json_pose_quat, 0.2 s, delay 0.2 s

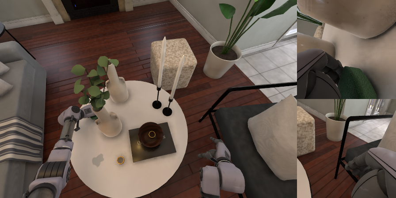R 371 -287 175, 26 28 -92, 71 -70 -1, 96, tips 15 -12 123, 26 105 124, 5 106 125, -16 106 122, -40 102 103. L 591 414 23, 42 21 -88, -45 89 0, 36, tips 15 -20 124, 23 -72 125, 5 -71 125, -13 -69 122, -32 -66 110. Base. Camera 227 4 877, 51 3 -86, 7 -100 0
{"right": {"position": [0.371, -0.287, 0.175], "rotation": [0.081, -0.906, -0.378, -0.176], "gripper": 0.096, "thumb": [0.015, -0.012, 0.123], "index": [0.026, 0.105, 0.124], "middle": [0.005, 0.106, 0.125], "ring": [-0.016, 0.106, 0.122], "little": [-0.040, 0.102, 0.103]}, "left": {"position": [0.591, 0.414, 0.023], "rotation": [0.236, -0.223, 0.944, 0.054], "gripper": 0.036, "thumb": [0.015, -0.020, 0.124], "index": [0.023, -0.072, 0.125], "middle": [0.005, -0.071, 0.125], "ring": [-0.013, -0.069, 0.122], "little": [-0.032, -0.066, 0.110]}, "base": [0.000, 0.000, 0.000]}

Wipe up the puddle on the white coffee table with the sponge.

{"right": {"position": [0.371, -0.287, 0.174]}, "left": {"position": [0.568, 0.430, 0.085], "rotation": [0.234, -0.232, 0.942, 0.057], "gripper": 0.027, "thumb": [0.015, -0.023, 0.124], "index": [0.023, -0.070, 0.125], "middle": [0.005, -0.070, 0.125], "ring": [-0.012, -0.065, 0.121]}}
